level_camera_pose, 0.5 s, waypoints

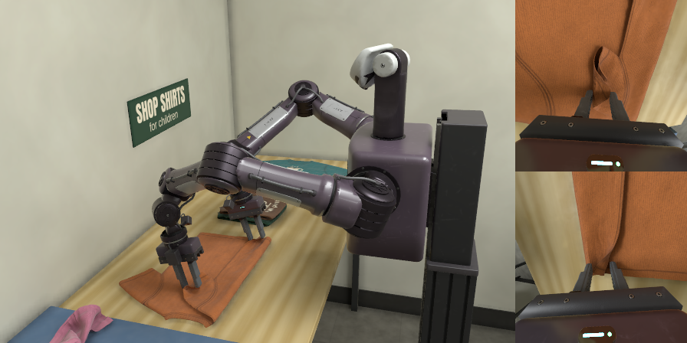R -33 724 1389, 28 95 -10, -90 30 30, 32. L -205 724 1129, 23 97 -8, 92 -25 -31, 32. Base. Camera 1539, -1 35 94, 100 4 0
R492681597528595490410530530032 L449681532523597492592475469032 B500500500

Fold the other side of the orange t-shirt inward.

R487681599516599495406517531032 L444681534514599495593485468032 B500499500
